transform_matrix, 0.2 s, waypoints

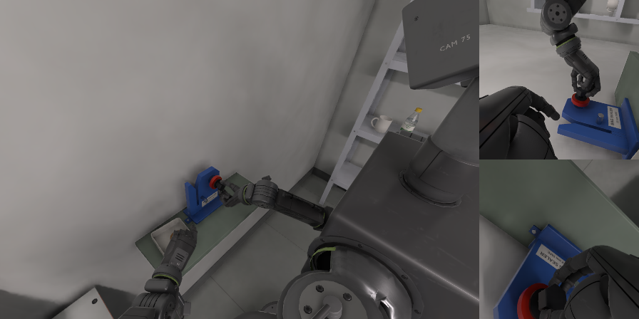R 500 -81 139, 100 -1 0, 0 14 -99, 23, tips 13 22 104, 21 57 105, 6 58 104, -8 34 49, -18 34 44. L 427 143 144, 70 -42 -58, 0 81 -58, 44, tips 13 0 105, 13 -78 106, 5 -37 62, -9 -34 56, -18 -33 50. Base. Camera 115 326 715, 48 -62 -62, -75 -66 7
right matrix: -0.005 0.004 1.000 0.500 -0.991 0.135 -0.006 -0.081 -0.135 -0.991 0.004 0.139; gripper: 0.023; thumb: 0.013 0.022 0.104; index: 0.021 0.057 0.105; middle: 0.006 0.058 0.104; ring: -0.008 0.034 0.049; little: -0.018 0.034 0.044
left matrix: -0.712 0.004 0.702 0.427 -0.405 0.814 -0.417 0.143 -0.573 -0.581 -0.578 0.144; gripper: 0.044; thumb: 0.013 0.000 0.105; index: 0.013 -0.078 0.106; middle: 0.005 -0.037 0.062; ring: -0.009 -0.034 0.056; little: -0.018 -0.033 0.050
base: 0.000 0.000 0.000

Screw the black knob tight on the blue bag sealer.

right matrix: 0.003 0.002 1.000 0.500 -0.757 0.653 0.001 -0.081 -0.653 -0.757 0.003 0.138; gripper: 0.008; thumb: 0.014 0.039 0.099; index: 0.019 0.048 0.103; middle: 0.005 0.050 0.102; ring: -0.008 0.035 0.048
left matrix: -0.712 0.004 0.702 0.428 -0.406 0.813 -0.417 0.143 -0.573 -0.582 -0.578 0.144
